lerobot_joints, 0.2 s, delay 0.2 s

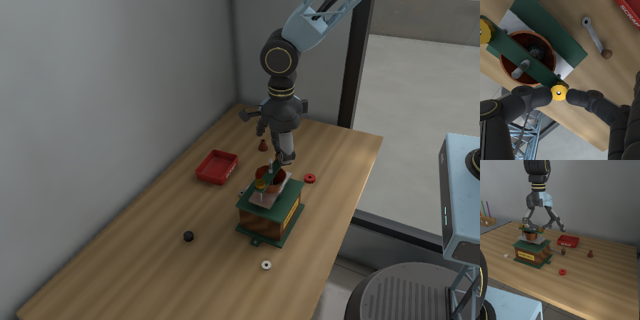R joints -13 16 -6 124 2 40 64, 566 68 191, 0 0 -100, 53 -85 1, 17, tips 0 -22 159, 30 110 169, 0 18 161, -30 104 172. Torso joints 481. Camera 366 763 767, 32 -70 -63, -93 -37 -6
{"j1.pos": -13.2, "j2.pos": 15.9, "j3.pos": -6.2, "j4.pos": 123.6, "j5.pos": 2.2, "j6.pos": 40.4, "j7.pos": 63.7, "grip.pos": 11, "thumb_x.pos": 0.0, "thumb_y.pos": -22.4, "thumb_z.pos": 158.8, "index_x.pos": 30.3, "index_y.pos": 109.9, "index_z.pos": 169.0, "middle_x.pos": 0.0, "middle_y.pos": 17.8, "middle_z.pos": 160.8, "ring_x.pos": -30.3, "ring_y.pos": 104.2, "ring_z.pos": 171.9, "t1.pos": 481.4}

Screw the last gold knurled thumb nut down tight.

{"j1.pos": -13.2, "j2.pos": 16.0, "j3.pos": -6.1, "j4.pos": 123.7, "j5.pos": 2.1, "j6.pos": 40.3, "j7.pos": 63.7, "grip.pos": 11, "thumb_x.pos": 0.0, "thumb_y.pos": -23.4, "thumb_z.pos": 158.8, "index_x.pos": 30.3, "index_y.pos": 110.1, "index_z.pos": 169.2, "middle_x.pos": 0.0, "middle_y.pos": 17.8, "middle_z.pos": 160.8, "ring_x.pos": -30.3, "ring_y.pos": 103.5, "ring_z.pos": 171.6, "t1.pos": 481.3}
